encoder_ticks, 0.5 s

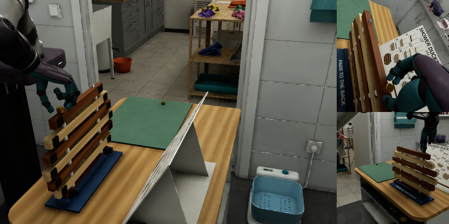R joints 53 62 -8 32 42 97 -106, 499 -444 302, 0 0 -100, 63 77 0, 28, tips 15 25 124, 24 68 126, 7 68 125, -10 41 66, -21 39 59. Torso joints 753. Base. Camera 1011 -1160 689, -26 86 -44, 96 28 0
2651,2754,1962,2411,2526,3156,837,28,15,25,124,24,68,126,7,68,125,-10,41,66,-21,39,59,753,0,0,2048

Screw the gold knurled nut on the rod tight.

2651,2758,1963,2410,2526,3155,837,20,15,28,124,24,62,125,7,63,125,-10,41,66,-21,39,59,753,0,0,2048
